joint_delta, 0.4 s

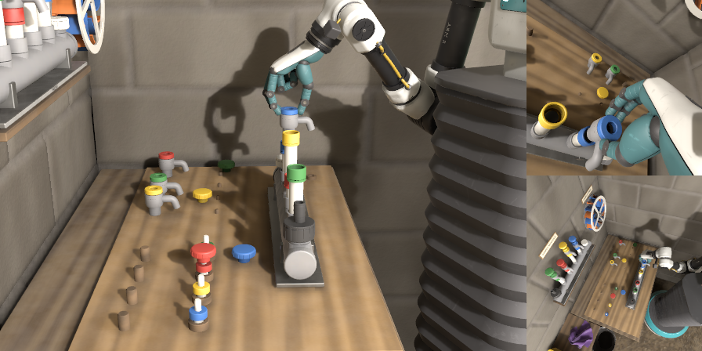R joints -1 10 139 -11 -106 29, 348 -308 235, 0 0 -100, 84 -54 0, 28, tips 14 24 124, 23 67 125, 6 67 125, -10 42 56, -22 42 51. Torso joints 447. Base. Camera 937 871 552, -39 -86 -33, -91 41 0

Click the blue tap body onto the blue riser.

R500482483474509496485t503525492i498488497m500488495r500500501l500500500 B500500500
